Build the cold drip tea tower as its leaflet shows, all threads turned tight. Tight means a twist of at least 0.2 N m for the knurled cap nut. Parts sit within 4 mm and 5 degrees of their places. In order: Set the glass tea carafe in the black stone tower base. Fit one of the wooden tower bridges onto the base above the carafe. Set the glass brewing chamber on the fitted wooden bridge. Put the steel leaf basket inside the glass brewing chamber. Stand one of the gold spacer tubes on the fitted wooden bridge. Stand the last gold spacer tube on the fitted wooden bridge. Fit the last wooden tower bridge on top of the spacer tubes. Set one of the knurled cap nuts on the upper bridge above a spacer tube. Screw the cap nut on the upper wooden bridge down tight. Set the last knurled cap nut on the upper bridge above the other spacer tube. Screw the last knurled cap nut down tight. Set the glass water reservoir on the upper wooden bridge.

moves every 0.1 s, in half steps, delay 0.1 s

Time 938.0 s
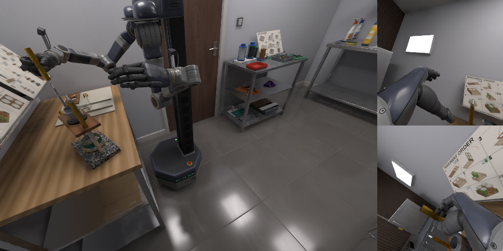C539 R353535397572503431431501428012t515531624i524558625m506558625r490543556l478542551e351568520 L444544366404526487508567574096t515512623i521394624m504394625r487393622l472396602e454597434

hold
hold
R501502502
R501508502
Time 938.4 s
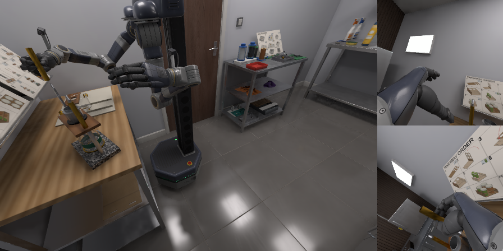C539 R353535397572503431431501428012t514531625i524557625m507558625r490543556l478542551e351568520 L444544366404526487508567574096t515512623i521394624m504394625r487393622l472396602e454597434

R499510503501500497500
R499510503e500502504
R502512503
R502512503
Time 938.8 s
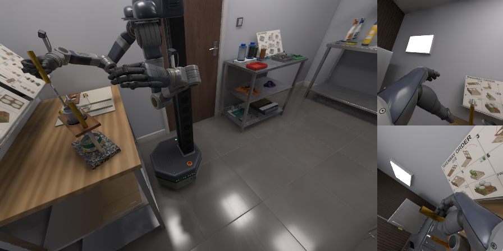C539 R352538397572502431431502428012t514531625i524557625m507558625r490543556l478542551e352569521 L444544366404526487508567574096t515512623i521394624m504394625r487393622l472396602e454597434

R502510503t504524491i497490496
R502512503
hold
hold
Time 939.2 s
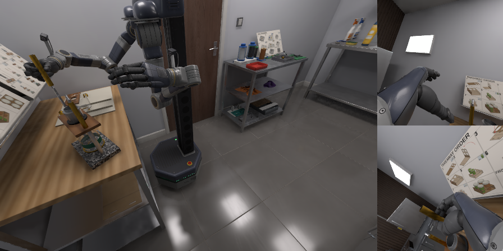C539 R352541397572502431431502428012t514531625i523557625m507558625r490543556l478542551e353571521 L444544366404526487508567574096t515512623i521394624m504394625r487393622l472396602e454597434

hold
R500512504
R502530503
R502550503
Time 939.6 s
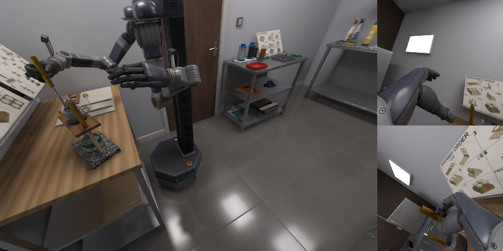C539 R352544397572502431431502428012t514531624i523557625m507558625r490543556l478542551e354572521 L444544366404526487508567574096t515512623i521394624m504394625r487393622l472396602e454597434

R502562503503500501500
R502566503
R501566502
R501568502e524522502
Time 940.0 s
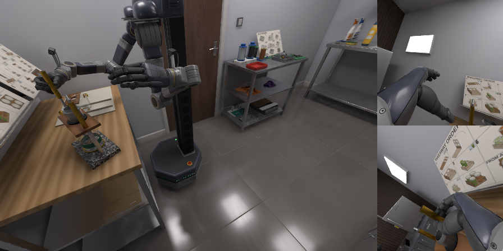C539 R352559397573503431431503428012t514531624i523557625m507558625r490543556l478542551e361578522 L444544366404526487508567574096t515512623i521394624m504394625r487393622l472396602e454597434

R502566503e523518503
R502556503
R500544504
R500530504
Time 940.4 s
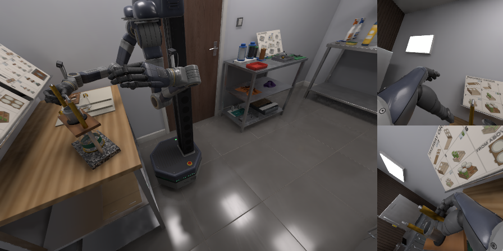C539 R352572397573503431431503428012t514531624i523557625m507558625r490543556l478542551e366582522 L444544366404526487508567573096t515512623i521394624m504394625r487393622l472396602e454597434

R502518503
R501506502
hold
R500498504
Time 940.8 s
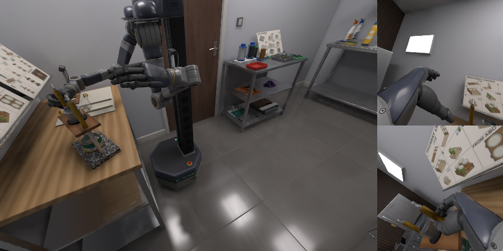C539 R352574397573503431431503428012t514531624i523557625m507558625r490543556l478542551e367583521 L444544366404526487508567574096t515512623i521394624m504394625r487393622l472396602e454597434

hold
Rt503518494i499492497m498491496
Rt501506499i500497499m499497499
R501498502t500499500i500501500m500501500
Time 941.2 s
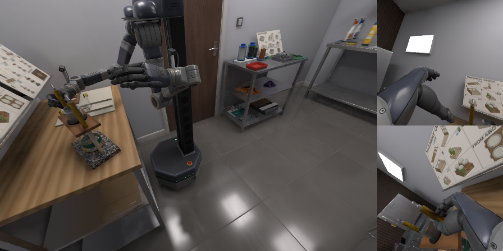C539 R352575397572503431431503428014t514529625i523558625m506558625r490543556l478542551e367583521 L444544366404526487508567574096t515512623i521394624m504394625r487393622l472396602e454597434

Rt500498500i500502500m501502500
Rt500498500i500503500m501503500
Rt500497500i500504500m501504500
Rt501490499i500512500m500513500r500498504l501498503
Rt501484499i500520500m499520500r500499504l500499503
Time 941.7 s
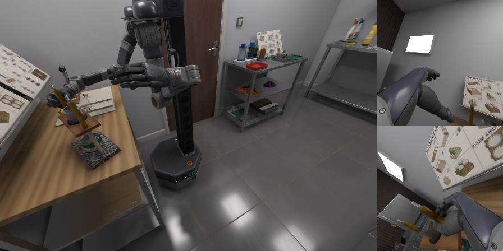C539 R352574397572503431431503428021t514526625i523562625m508563625r490543556l478542551e367583521 L444544366404526487508567574096t515512623i521394624m504394625r487393622l472396602e454597434

Rt501478500i500525500m499525500r500498507l500499504
Rt500476500i500526500m499525500r500499505
Rt500478499i500521500m500524500r500500504l501498504
Rr500500502
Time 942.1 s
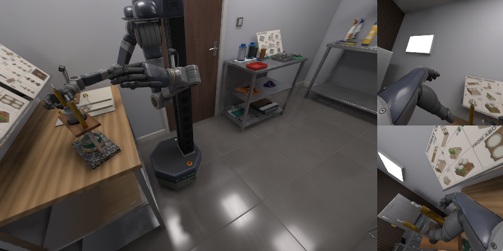C539 R352574397572503431431503428079t515499625i523594626m507594626r490540563l478540556e367583521 L444544366404526487508567574096t515512623i521394624m504394625r487393622l472396602e454597434

Rt500493499i500506500r500500502l501499503
Ri500504500
Rr500500501
hold
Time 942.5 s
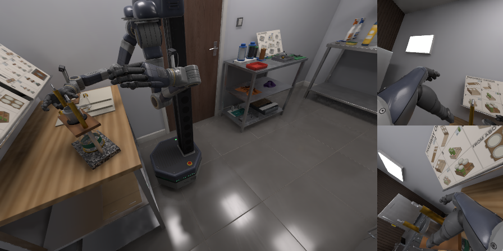C539 R352574397572503431431503428096t515489623i524604625m507605625r490540566l479539559e367583521 L444544366404526487508567574096t515512623i521394624m504394625r487393622l472396602e454597434

hold
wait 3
R499498505
R491500517501502502500
R482502532505502504500
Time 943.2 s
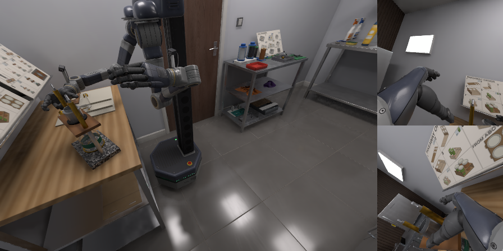C539 R351575398572504431431503428096t515489623i523603625m507605625r490540566l479539559e367583522 L444544366404526487508567574096t515512623i521394624m504394625r487393622l472396602e454597434

R472502547507502508500
R461504560509502511500
R453508574513504513500e487500552
R447510583515504517500
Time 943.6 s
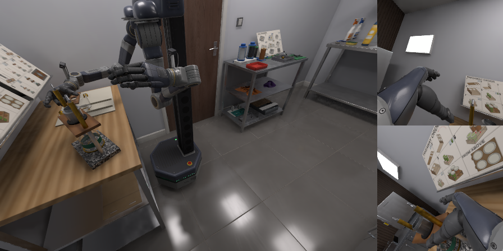C539 R343577411569515430428503430096t515489623i523603625m507605625r490540566l479539559e365584532 L444544366404526487508567574096t515512623i521394624m504394625r487393622l472396602e454597434

R444512586518504519500
R444512586519504521500
R443512585521504520500
R443514585522506522500e486488548
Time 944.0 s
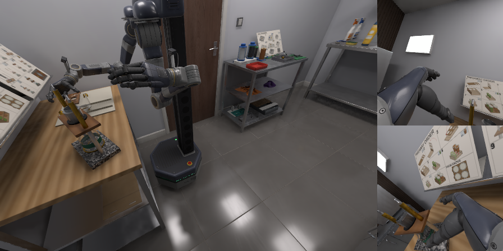C539 R330580430563535431425503434096t515489623i523603625m507605625r490540566l479539559e364583543 L444544367404526487508567573096t515512623i521394624m504394625r487393622l472396602e454597434

R444516582523506524500e485484546
R444516582525506522500e487484540
R444516582525506522500e487482538
R443518580525506522500e486482536
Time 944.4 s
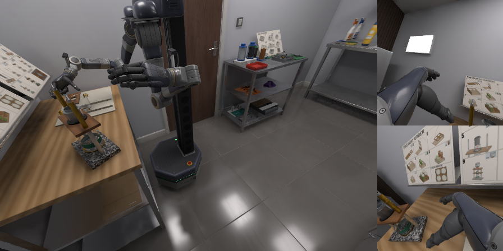C539 R317585448552557436421502438096t515489623i523603625m507605625r490540566l479539559e362580553 L444544367404526487508567573096t515512623i521394624m504394625r487393622l472396602e454597434

R443520577527506521500e487480533
R443520577527506521500e486480531
R443520577528506523500
R442522576529506522500
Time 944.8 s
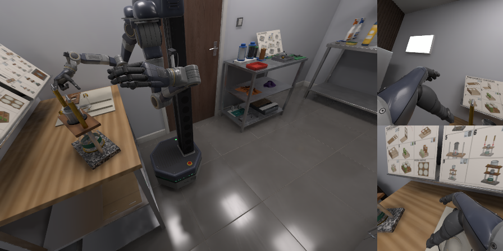C539 R304591466538577448418501442096t515489623i523603625m507605625r490540566l479539559e359576560 L444544367404526487508567573096t515512623i521394624m504394625r487393622l472396602e454597434

R442524576528506520500
R440526575528508520500
R441526574527508519500e490478522
R440526572527506519500e487476522
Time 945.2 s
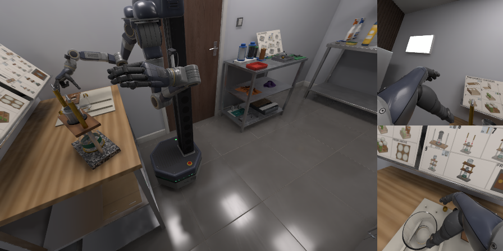C539 R290597484523591465415501447096t515489623i523603625m507605625r490540566l479539559e358572565 L444544367404526487508567573096t515512623i521394624m504394625r487393622l472396602e454597434

R440528572526506517500e489480516
R439530571525506518500e490482511
R438530569524506516500
R438532569523506515500
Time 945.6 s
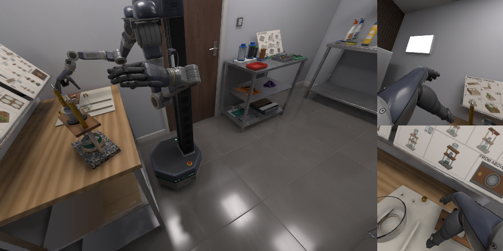C539 R276605500510598482413500451096t515489623i523603625m507605625r490540566l479539559e355568568 L444544367404526487508567573096t515512623i521394624m504394625r487393622l472396602e454597434

R437536567522506513500
R437538563520504511500
R437538558516504511500
R438536553512504509500
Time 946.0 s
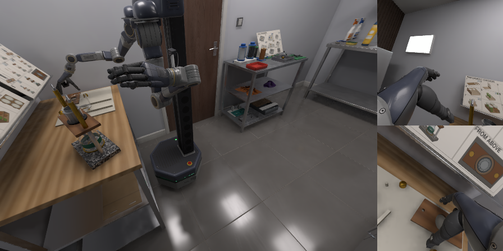C539 R261613515502600497411500454096t515489623i523603625m507605625r490540566l479539559e352565566 L444544367404526487508567573096t515512623i521394624m504394625r487393622l472396602e454597434

R452534537
R467526519
R485512506
R497502502
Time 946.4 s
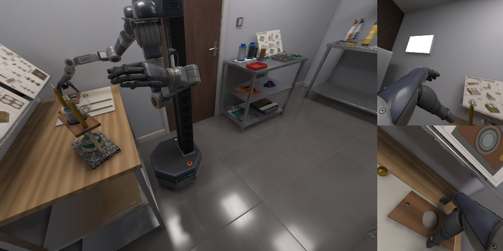C539 R253619521501600500411501455096t515489623i523603625m507605625r490540566l479539559e348562562 L444544367404526487508567573096t515512623i521394624m504394625r487393622l472396602e454597434

R503498501
hold
R503500501
R502514499
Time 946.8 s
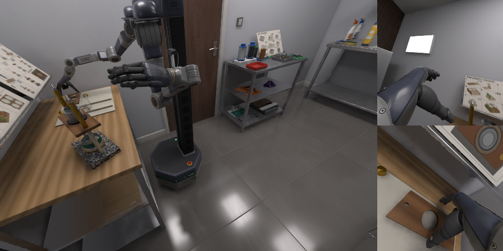C539 R253619521500600500411500455096t515489623i523603625m507605625r490540566l479539559e348563562 L444544367404526487508567573096t515512623i521394624m504394625r487393622l472396602e454597434

R503526498e499502494
R505534497
R504536500501500502500
R504532500
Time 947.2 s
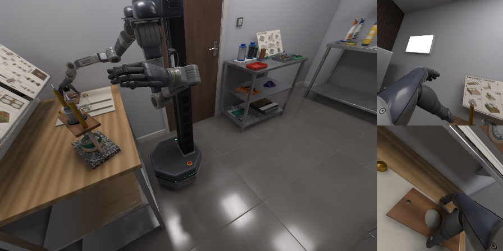C539 R254627521500600500411500455096t515489623i523603625m507605625r490540566l479539559e349564560 L444544367404526487508567573096t515512623i521394624m504394625r487393622l472396602e454597434

R503524501
R502514499
hold
hold
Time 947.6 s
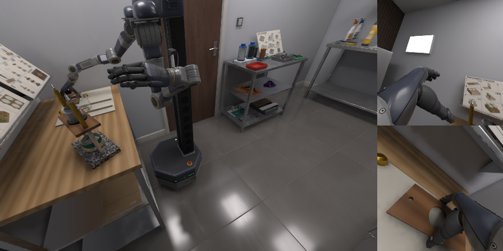C539 R254630521500600500411500455096t515489623i523604625m507605625r490540566l479539559e349565558 L444544367404526487508567573096t515512623i521394624m504394625r487393622l472396602e454597434

Rm499500500
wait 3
R503498498i500502499
hold
Ri501502499
Ri501503499
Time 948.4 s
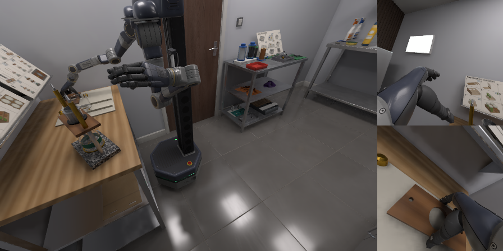C539 R254630520500600500411500455096t515489623i523602625m506605625r490540566l479539559e349565558 L444544367404526487508567573096t515512623i521394624m504394625r487393622l472396602e454597434

Ri501504499
R501500502t500504501i500502499m500495500
R502500503
R503500505t500503501m500495500
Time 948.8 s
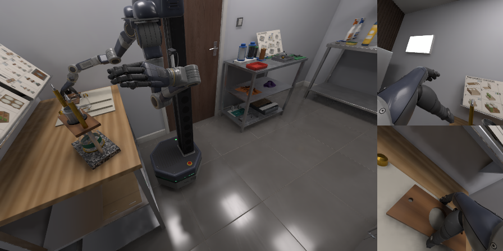C539 R254630520500600500411500455096t515490624i524604625m506603625r490540566l479539559e349565558 L444544367404526487508567573096t515512623i521394624m504394625r487393622l472396602e454597434

Rm500495500
Rt500511502i500492502
Rt501531503i499483504m500486501r500500498l500501498
Rt502548499i499475503m500477499r500500497
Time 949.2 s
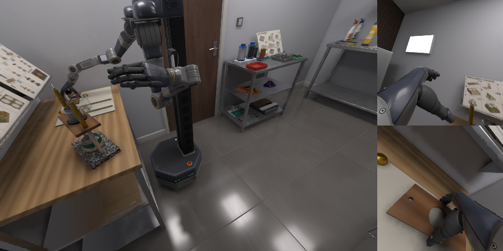C539 R254630521500600500411500455093t515493625i524602625m506601625r490540566l479539559e349565558 L444544367404526487508567573096t515512623i521394624m504394625r487393622l472396602e454597434

Rt502552497i498473503m500474499r500500497l501500497
Rm500474498r500500497l501501498
Rr500500497l501501498
Rr500500497l500500498
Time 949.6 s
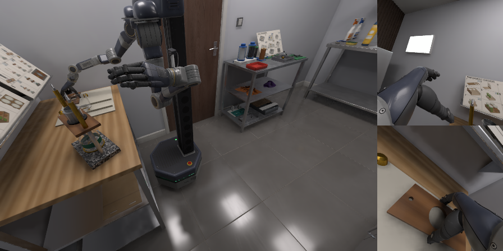C539 R254630521500600500411500455090t515495625i524601626m506600625r490540562l479540556e349565558 L444544367404526487508567573096t515512623i521394624m504394625r487393622l472396602e454597434

Rr500500497l500500498
R503496501
R503488501r500501497l500501498
R501482502
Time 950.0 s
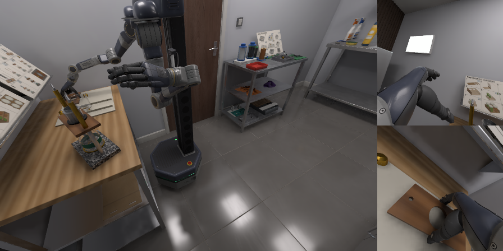C539 R254630521500600500411500455090t515495625i524601626m506600625r490540559l479540553e349565559 L444544367404526487508567573096t515512623i521394624m504394625r487393622l472396602e454597434

R500478500
R502480499i499474502r499501499l500501499
hold
R503494501
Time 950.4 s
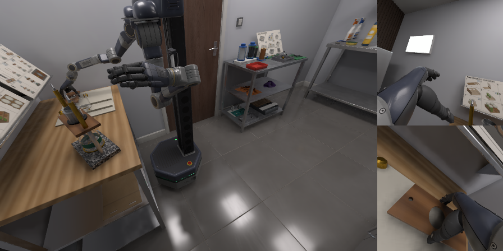C539 R254627521500600500411500455090t515495625i524600626m506600625r490542557l478542552e349564560 L444544367404526487508567573096t515512623i521394624m504394625r487393622l472396602e454597434

Rr500502499
hold
R509488499500498500500
R522472498
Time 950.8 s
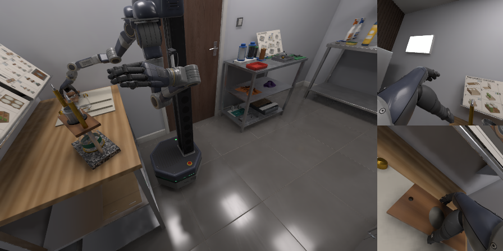C539 R254626521500600500411500455090t515495625i524600625m507600625r490543556l478542551e349565561 L444544367404526487508567573096t515512623i521394624m504394625r487393622l472396602e454597434

R540452493500496500500
R553432483500494500500e521502543
R559420470500494500500e515496538
R562418459499492498500e508494525
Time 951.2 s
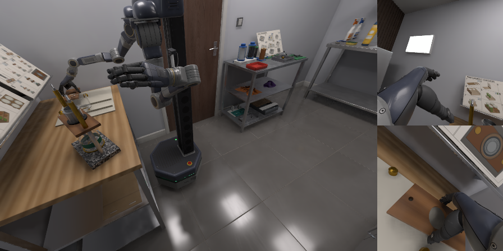C539 R263615518499600500412500452090t515495625i524600625m507600625r490543556l478542551e354566569 L444543367404526487508567573096t515512623i521394624m504394625r487393622l472396602e454597434

R561420450499490498500e501492513
R558422445500490500500e494488506
R559424442500490500500t503550497m499473499e488484500
R561428438501490497500e482480492
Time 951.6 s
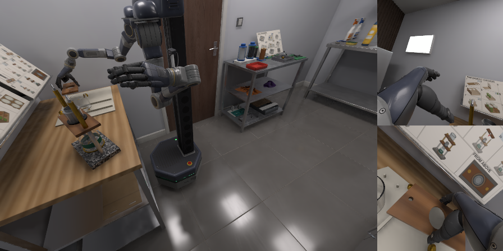C539 R275598507499600500416499446090t515495625i524600625m507600625r490543556l478542551e354564572 L444544367404526487508567573096t515512623i521394624m504394625r487393622l472396602e454597434

R562430436501490497500e476478486
R561432434499490498500e473476481
R560434432499488498500e471474475
R559436430500488500500e470472469
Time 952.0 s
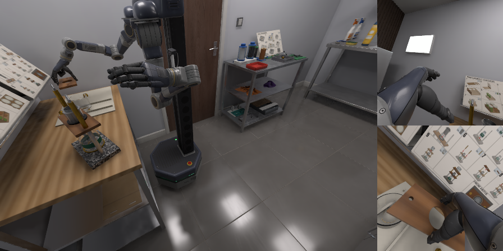C539 R288583492500600500420500440090t515495625i524600625m506600626r490543556l478542551e349559568 L444544367404526487508567573096t515512623i521394624m504394625r487393622l472396602e454597434

R561438429500490500500e468468465
R562440428500490500500
R561444427500488500500
R560446425499488498500
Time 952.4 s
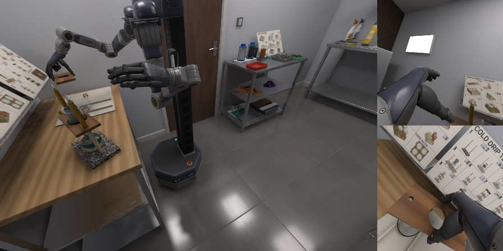C539 R301570476499600500425500433090t515495625i524600625m506600626r490543556l478542551e342552559 L444544367404526487508567573096t515512623i521394624m504394625r487393622l472396602e454597434

R560448425499490498500e472460440
R562450424500492500500
R562452424500492500500
R562454424500490500500
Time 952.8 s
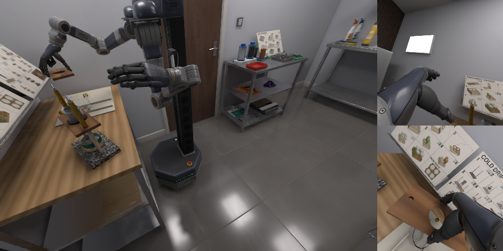C539 R314559458500600500431500428090t515495625i524600625m506600626r490543556l478542551e336543544 L444544367404526487508567573096t515512623i521394624m504394625r487393622l472396602e454597434

R564456423500490500500e491458422
R563458421500492500500e497458420
R564462420e504458416
R564464420497498499500e511462417
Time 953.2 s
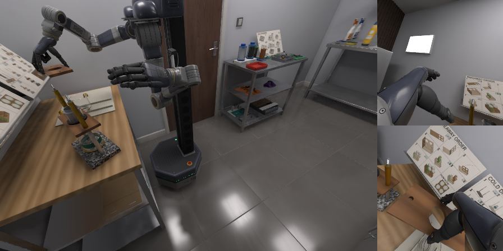C539 R327549440500600501435500424090t515495625i524600625m506600626r490543556l478542551e335534526 L444544366404526487508567573096t515512623i521394624m504394625r487393622l472396602e454597434

R564468420e519464414
R563470419498498501500e527464412
R565472417e534464415
R566474419
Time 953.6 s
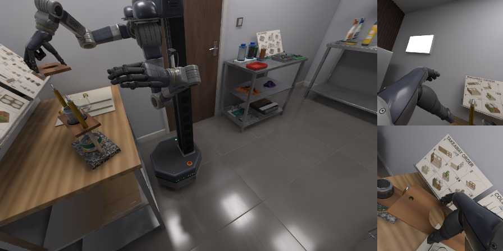C539 R341543421500600500436500423090t515495625i524600625m506600626r490543556l478542551e340526507 L444544366404526487508567574096t515512623i521394624m504394625r487393622l472396602e454597434

R566480419
R566486419
R568492418
R568496418e571476428
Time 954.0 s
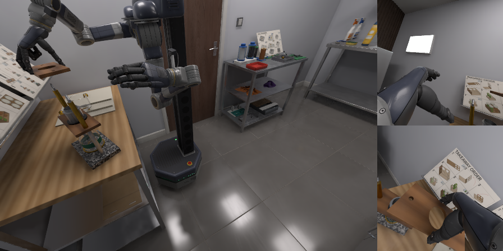C539 R355539401500600500436500423090t515495625i524600625m506600626r490543556l478542551e353520488 L444544366404526487508567574096t515512623i521394624m504394625r487393622l472396602e454597434

R565506425e573478434
R557516436e566490450
R547526454e552500462
R531532475
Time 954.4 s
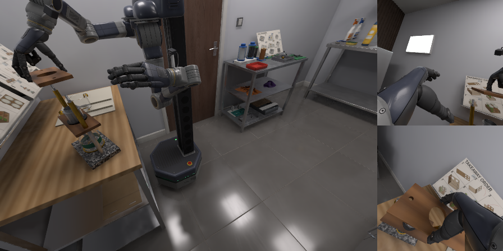C539 R369542385500600500436500423090t515495625i524600625m506600626r490543556l478542551e367518477 L444544366404526487508567574096t515512623i521394624m504394625r487393622l472396602e454597434

R517524493
R505512501
R502500503
hold
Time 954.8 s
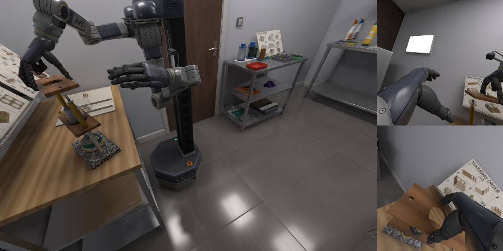C539 R372547382500600500436500423090t515495625i524600625m506600626r490543556l478542551e368519476 L444544366404526487508567573096t515512623i521394624m504394625r487393622l472396602e454597434

hold
hold
hold
R500498507
hold
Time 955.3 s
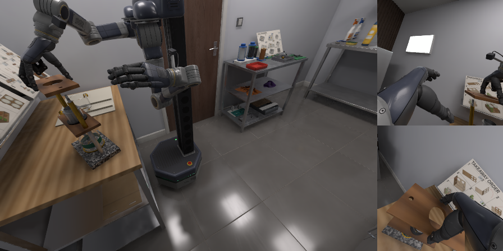C539 R372547382500600500436500423090t515495625i524600625m506600626r490543556l478542551e368519476 L444544366404526487508567574096t515512623i521394624m504394625r487393622l472396602e454597434

hold
hold
R500504504503500501500
R499510503505500504500
R499512503504502502500
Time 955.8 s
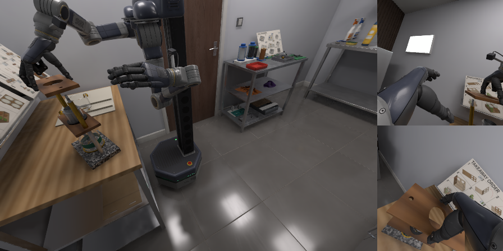C539 R371548382499600501436500423090t515495625i524600625m506600626r490543556l478542551e369520475 L444544366404526487508567574096t515512623i521394624m504394625r487393622l472396602e454597434

R502514503
R502514503500500500500
R500512504
hold
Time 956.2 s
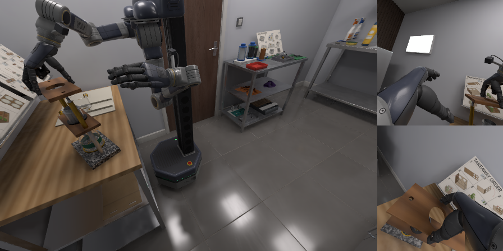C539 R371551382499600503436501423090t515495625i524600625m506600626r490543556l478542551e369522475 L444544366404526487508567574096t515512623i521394624m504394625r487393622l472396602e454597434

hold
hold
R502506503
R502514503499500503500
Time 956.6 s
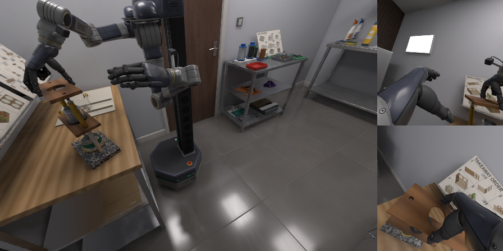C539 R371552382498600502436501423090t515495625i524600625m506600626r490543556l478542551e368522475 L444544366404526487508567574096t515512623i521394624m504394625r487393622l472396602e454597434

R502516503
R502516503
R500514504
R500508504
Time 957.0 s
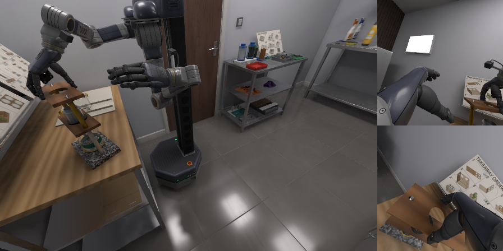C539 R371556382497600502436500423090t515495625i524600625m506600626r490543556l478542551e368524476 L444544366404526487508567574096t515512623i521394624m504394625r487393622l472396602e454597434

R500504504
hold
hold
Rt502538501i499481503m499480500
Rt501513502i500494501m500493500
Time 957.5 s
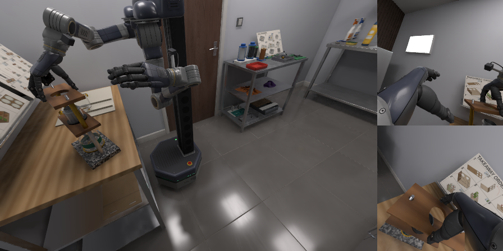C539 R371557382497600502436500423091t516494625i524601625m506600626r490543556l478542551e368525476 L444544366404526487508567574096t515512623i521394624m504394625r487393622l472396602e454597434

Rt500499500i500501500m500501500
Rt500498500i500502500m500502500
Rt500498499i500503499m500503500
Rt500499500i500501500
hold
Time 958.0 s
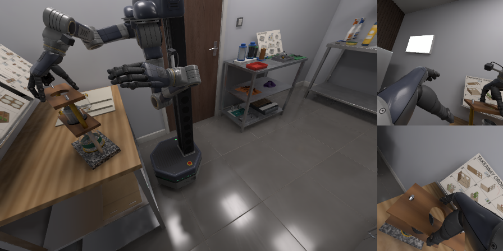C539 R371557382497600502436500423096t516491624i524603625m506604626r490543556l478542551e368525476 L444544366404526487508567574096t515512623i521394624m504394625r487393622l472396602e454597434

hold
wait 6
R500496504
R495484512
R486472524
